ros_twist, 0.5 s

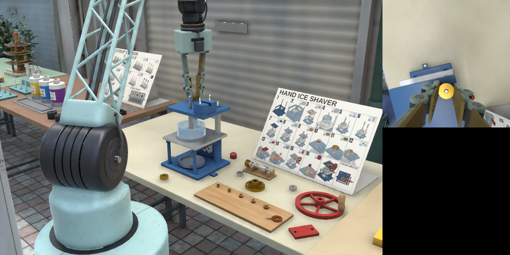R 365 -699 267, 0 0 -100, -37 -93 0, 29. Base. Camera -679 415 686, 65 -68 -35, -73 -68 -3

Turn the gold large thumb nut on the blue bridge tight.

twist: {linear: {x: 0.000, y: 0.001, z: 0.000}, angular: {x: 0.00, y: 0.00, z: -1.05}}
gripper: {position: 0.039}
cmd_vel: {linear: {x: 0.000, y: 0.000}, angular: {z: 0.000}}
